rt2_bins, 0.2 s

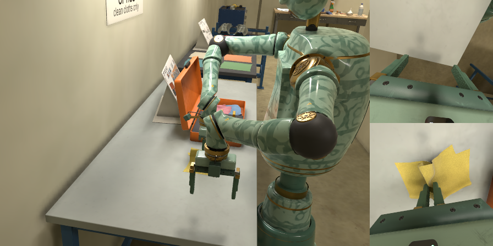R 355 -34 57, 0 0 -100, 2 -100 0, 11. L 280 361 140, -1 0 -100, -100 -4 1, 110. Base. Camera 225 1215 726, 16 -90 -40, -98 -19 5

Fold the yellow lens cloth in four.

0 128 128 135 128 128 128 242 128 128 128 128 128 128 0 128 128 128
